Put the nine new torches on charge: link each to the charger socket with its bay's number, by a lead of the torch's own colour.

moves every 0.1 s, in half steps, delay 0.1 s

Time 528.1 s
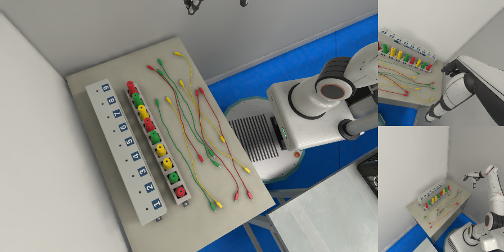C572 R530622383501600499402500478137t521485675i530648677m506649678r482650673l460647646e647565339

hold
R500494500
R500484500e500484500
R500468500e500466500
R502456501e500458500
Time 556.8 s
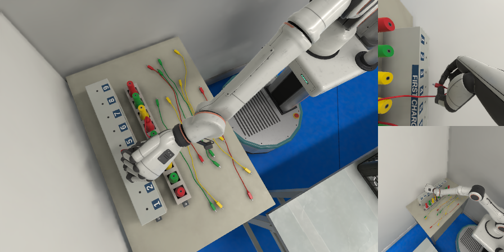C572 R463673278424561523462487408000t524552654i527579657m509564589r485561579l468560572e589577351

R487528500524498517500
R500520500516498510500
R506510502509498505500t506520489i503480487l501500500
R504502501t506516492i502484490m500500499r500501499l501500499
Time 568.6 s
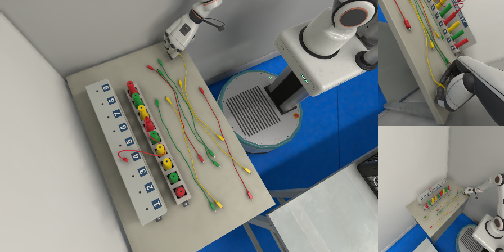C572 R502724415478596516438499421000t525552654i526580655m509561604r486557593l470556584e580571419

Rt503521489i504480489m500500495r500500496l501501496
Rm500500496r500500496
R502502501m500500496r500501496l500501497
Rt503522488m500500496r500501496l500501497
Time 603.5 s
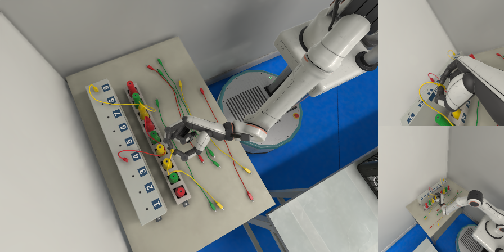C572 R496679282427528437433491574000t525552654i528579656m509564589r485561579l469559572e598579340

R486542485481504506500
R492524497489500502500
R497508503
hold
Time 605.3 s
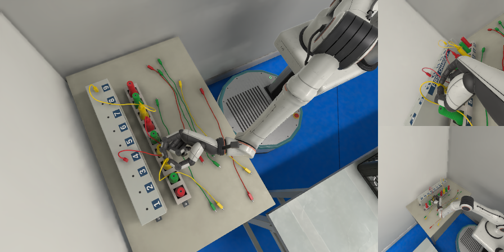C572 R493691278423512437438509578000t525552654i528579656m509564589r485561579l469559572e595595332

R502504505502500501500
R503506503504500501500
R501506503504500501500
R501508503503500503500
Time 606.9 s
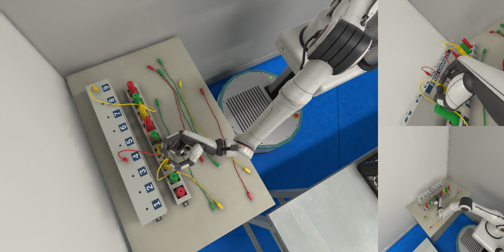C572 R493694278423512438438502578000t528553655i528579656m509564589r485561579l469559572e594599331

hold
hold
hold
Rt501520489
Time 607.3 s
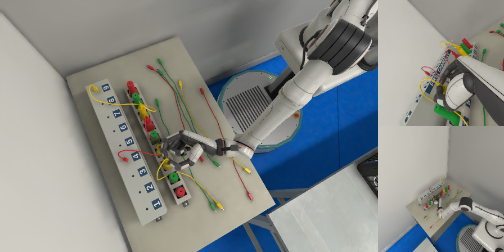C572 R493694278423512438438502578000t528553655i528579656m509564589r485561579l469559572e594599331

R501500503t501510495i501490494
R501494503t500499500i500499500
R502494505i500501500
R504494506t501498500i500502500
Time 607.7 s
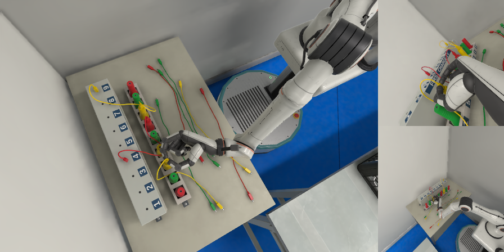C572 R493694278423513438438502578000t527552655i528579656m509564589r485561579l469559572e594599331

R509490510t501499500i500502500
R516488514t501497500i500503500
R523486519t499495500i499506500m500498507r501499502l499499502
R526484522502500501500t497496500i498505500m500499508r501497509l500497507
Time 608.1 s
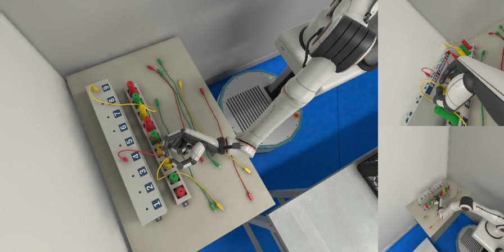C572 R494692279423513438438502578003t528549655i528582656m509564589r485561579l469559572e595596332

R521484520505498504500i498503500m500500508r501498506l500498505
R517488519509492505500m500500508r500499504l501498508
R527492514515486505500t499500500m500499507r500497505l502499506
R542494508523480508500m500500503l502499506
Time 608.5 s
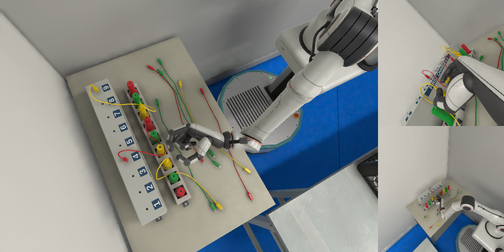C572 R499690283423514437436499577009t525545655i526587656m509563598r486558586l468556578e596592333

R560504493528472510500m500500503r500498504
R569512477531466509500r500501502
R568520462532462507500r500501502
R561522451530458506500
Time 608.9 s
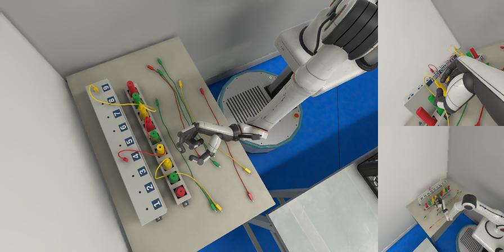C572 R512691281437524426423480560008t525545655i525588656m509562604r486556592l470555584e597588335

R555522445527456503500r499501502
R549520445525456500500
R542518445526456498500
R538518443527456496500
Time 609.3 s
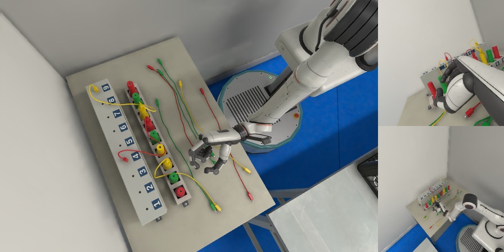C572 R524696270457538418411469532008t525545655i525588656m509562605r486557594l470555585e596587336

R531514447525456494500
R523510453525456494500
R519508458525458494500
R513504462526460492500
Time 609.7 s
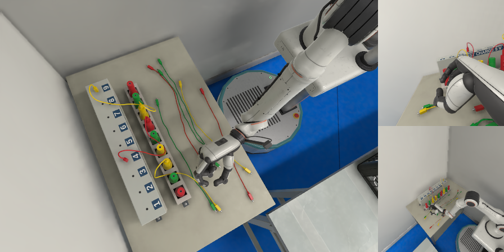C572 R533702258485554417405469496008t525545655i525588656m509562605r486557594l470555585e594583341

R511504468526464492500
R509502474526468492500
R510500478527470495500
R506500483527474496500
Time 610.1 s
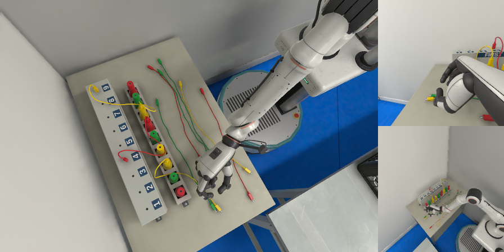C572 R539705249514570430410479462008t525545655i525588656m509562605r486557594l470555585e593579345

R504502489527478496500
R504504493526480498500
R499508497525482502500
R493516502522484503500
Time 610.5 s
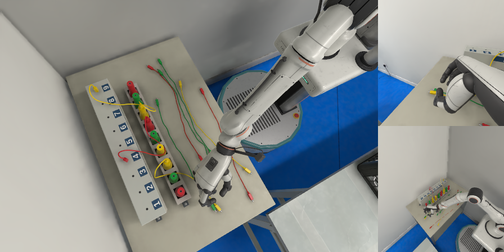C572 R541707247527581449418491443008t525545655i525588656m509562605r486557594l470555585e593578346

R490520505518484504500
R490520505514486503500
R495516502508490503500
R499512502504494501500
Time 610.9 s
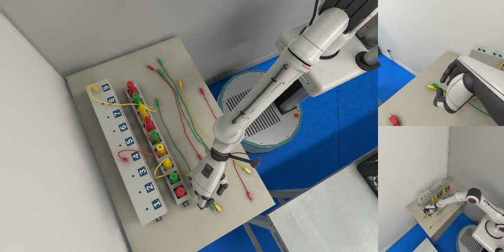C572 R540711248530588462425497434008t525545655i525588656m509562605r486557594l470555585e591581345

R501504503502498501500
hold
hold
hold
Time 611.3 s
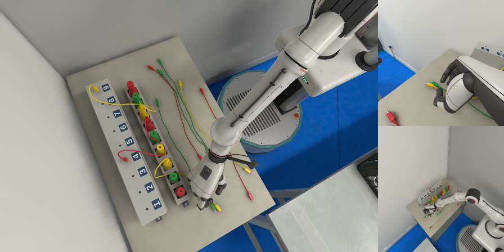C572 R539714248531589466428499431008t525545655i525588656m509562605r486557594l470555585e590582344

hold
hold
R502498501
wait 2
R501496503
hold
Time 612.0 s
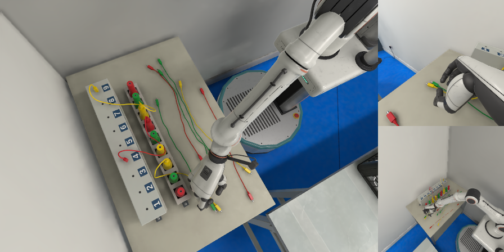C572 R539714248531589466428499431008t525545655i525588656m509562605r486557594l470555585e590582344

hold
R511500491494500506500
R519502481488502511500
R522506478487504514500
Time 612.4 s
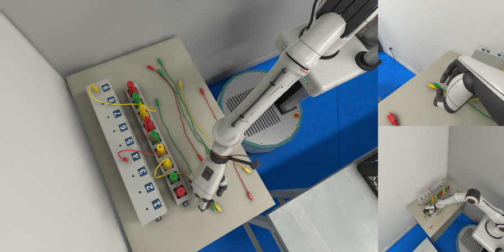C572 R541714246528589464428495431008t525545655i525588656m509562605r486557594l470555585e591582344

R520510477486504516500
R521514476484504516500
R515520482487504514500
R509530492
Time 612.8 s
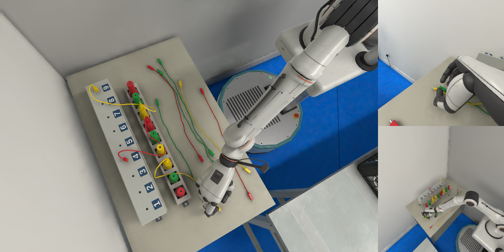C572 R544716240518587455427481434008t525545655i525588656m509562605r486557594l470555585e594584340

R502530501
R499522502
R499512502
R501506503
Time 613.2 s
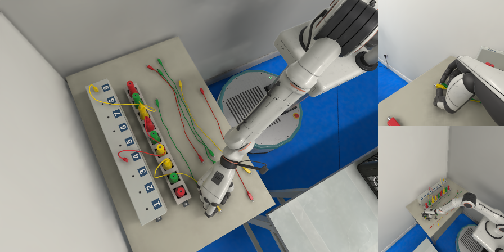C572 R545723239515587453428477435008t525545655i525588656m509562605r486557594l470555585e593589337

R504502506
R513500513i499500501
R519500517501500498500
R521500518504500495500i499500500
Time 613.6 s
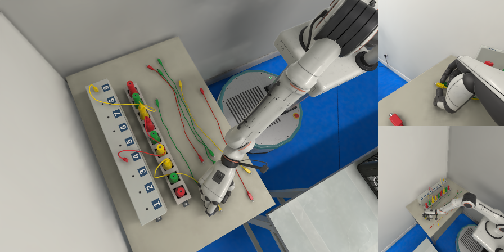C572 R546723241515587453427477435008t525546655i525588657m509562605r486557594l470555585e593590337

R521500518510500491500
R519498517514500484500t499500500
R516500514515498480500
R505506510515498482500
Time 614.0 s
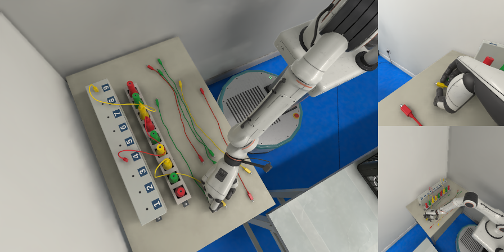C572 R551724244523588459426489434008t524546655i525588657m509562605r486557594l470555585e594586338

R496506507512500489500
hold
hold
R499498502500500500500
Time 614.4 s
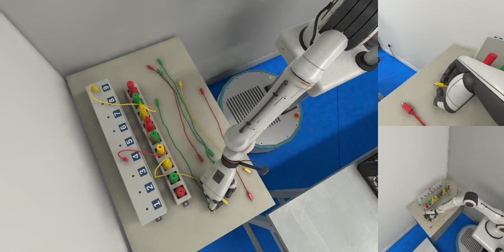C572 R551725245529589465425499433008t525546655i525588657m509562605r486557594l470555585e594586339

hold
Rt500499500
hold
R502500501
Rt499499500
R501500503
Rt499499501
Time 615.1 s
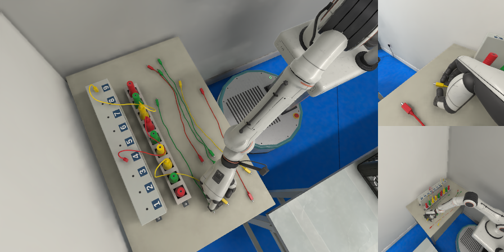C572 R551725245529589466425499434008t525546654i525588657m509562605r486557594l470555585e594586339

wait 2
Rt499503501i500496500
Rt500504500i501495500
Rt500504500i501495500
Rt500503500i501495500
Rt499502500i500495500
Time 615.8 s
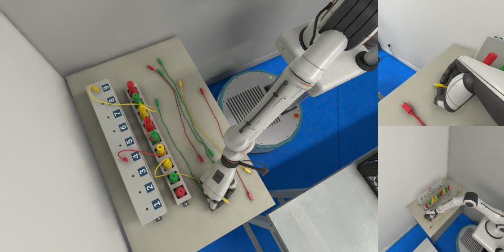C572 R551725245529589466425499434003t525549654i526583657m509562605r486557594l470555585e594586339

Rt499502501i500495500
Rt500503498i501495497r500500499l500500499
Rt501512494i503488493m500500496r500500496l500501497
Rt502520489i504481487l501500496
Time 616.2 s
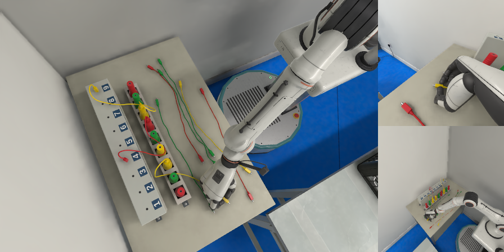C572 R551725245529589466425499434000t525551654i526579656m509562605r486557594l470555584e594586339

Rt502518491i503483489m500500495r500500496l501501496
Rt501515493i502485492m500500496r500500496l501501496
Rt501511496i501489495m500500496r500500496
Rt500509496i500490495m500500496r500501496l501501497
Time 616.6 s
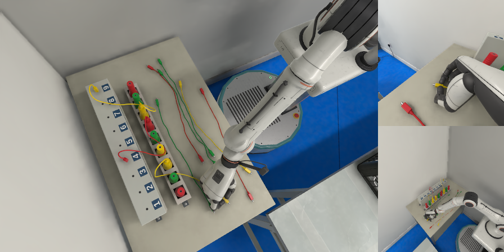C572 R551725245529589466425499434000t525552653i527579656m509562598r486557588l470557579e593586339

Rm500500496r500501496l500501497
Rm500500496r500501496l500501497
Rm500500496r500501496l500501497
R504494501499500502500m500500496l500501497
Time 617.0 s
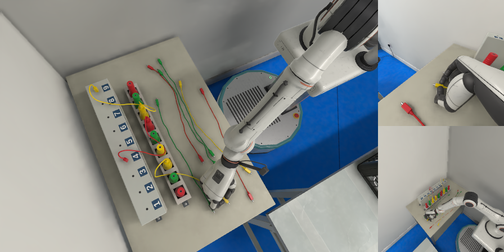C572 R551725245529589466425499434000t525551654i526579656m509563594r486558584l470558576e594586339

R504488501500500506500m500501497r499502498
R500480500501498511500
R496472501501498515500
R487466500502498520500m500501499r500502499
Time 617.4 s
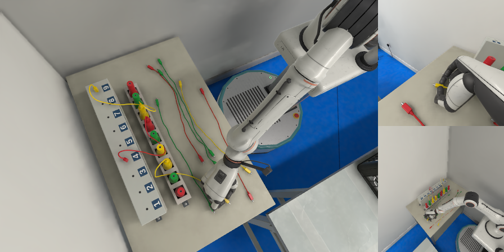C572 R551723245526591466426496433000t525551654i526579656m509563590r486559580l469559573e595584339

R479462499504498525500
R467454497504498527500
R459448496504498527500t501511495i502489494
R452442498505498527500
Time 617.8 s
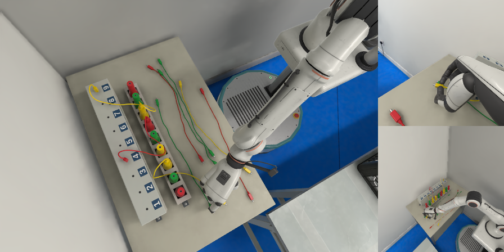C572 R544714244508595468429483432000t525551654i526579656m509564589r486561580l469559572e598579340

R448436497505498527500t502513494i503487493
R446430496505500529500t502515493i503485491
R444428498505500529500r500501499
R441426499507500530500
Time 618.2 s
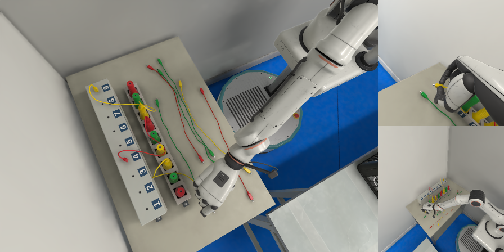C572 R531701243488595472434471430000t525551654i526579656m509564589r486561580l469559572e601574343

R439426500507500528500l500501499
R439424500509500529500
R439424500509500530500t502518491i504483490
R440424503510500531500t502520490i504481488l501500500
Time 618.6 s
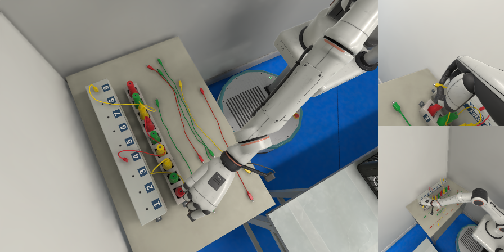C572 R519687243472593476441463428000t525552654i526579656m509564589r486562579l469560572e602570346

R440426503512498532500t503522489i505479487
R437430506514498532500
R432440513516500533500
R424458529519502532500t502522488
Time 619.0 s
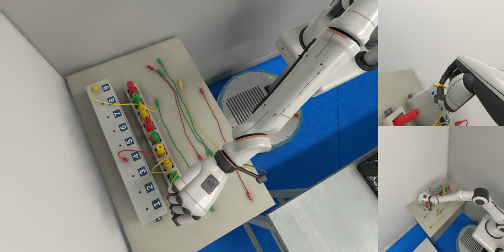C572 R501669244448584485452457423000t525552654i526579657m509564589r486562579l469560572e602568347

R418476548522504529500
R417496562521506524500
R421510570520504522500
R425522578521504518500
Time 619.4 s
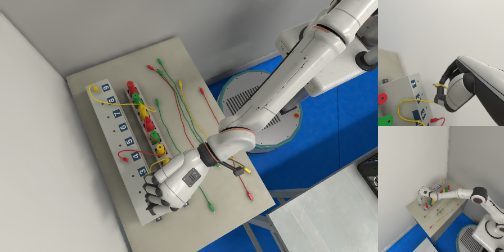C572 R483665255433574499458461418000t525552654i526579657m509564589r486562579l469560572e598571348

R428522581519506517500
R430522582520506515500
R432524582520504515500
R435526585520504515500
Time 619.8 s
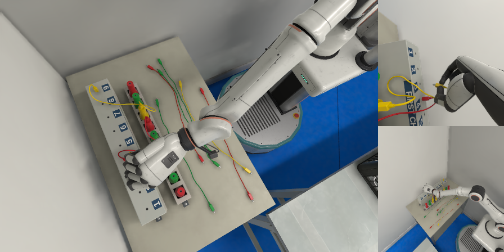C572 R466670272425565512459469414000t525552654i526579657m509564589r486562579l469560572e591575351

R440528583522504516500
R451528570524502517500t502519490i504481488
R464528555524500517500t502523488i505477486
R483524532520498515500
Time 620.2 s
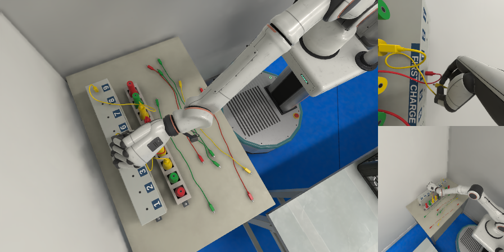C572 R453676289418552524461480410000t525552654i526579657m509564589r486562579l469560572e584581354

R499518510513496511500t502519490i504480488m500500499
R504508499507498504500t501516492i503483490r499500499
Rt501512495i503487493m500500499l500500499
Rt501514494i500485492
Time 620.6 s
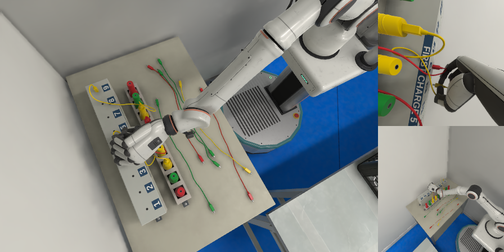C572 R451678291414545526464485408000t525552654i533578657m509564588r486562579l469560572e582584353

R506506502t503516492i496484490l500500501
Rt503519491i500481488m500500501
Rl501500501
Rt503515493i503484491m500500499r500501499l501500499
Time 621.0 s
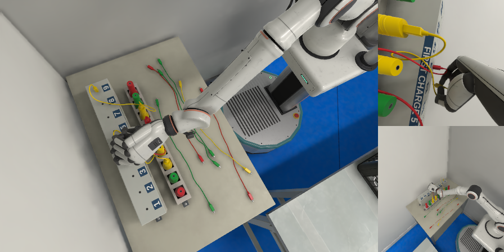C572 R452679291415545526464485408000t523552654i527579658m509564588r485561579l468560572e582584353

Rt502510495i500488493
Rt503511495i501487493m500500499l501500500
Rt503511495m500500501r500500501
hold
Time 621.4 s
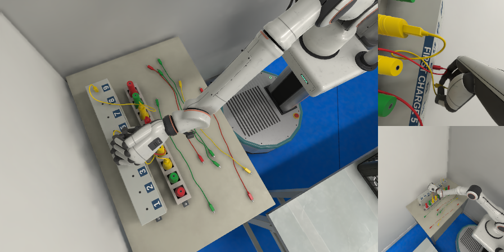C572 R452679291415545526464485408000t523552654i526579658m509564587r486562578l468560571e582584353

Ri501488493
hold
R502500501504500501500
R504504499508500501500
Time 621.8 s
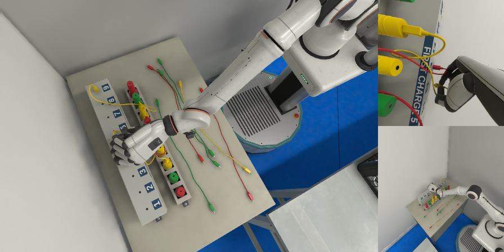C572 R452679291415545527464486408000t523552654i526579658m509564588r486562579l469560572e582584353

R505508498511500499500
R504508499t503512495i503487493
R504510501t503515493i503485491m500500501
R505508504t503517492i503482489
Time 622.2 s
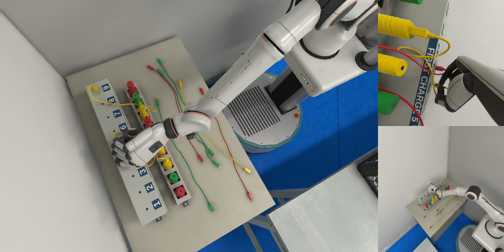C572 R452681291415544529464490407000t523552654i526579658m509564588r486562579l469560572e582585352

R505508504t503519491i503480488
R501508503t504521489i504478486
R499510502499498502500t504523488i503476484
R501510503i505476484
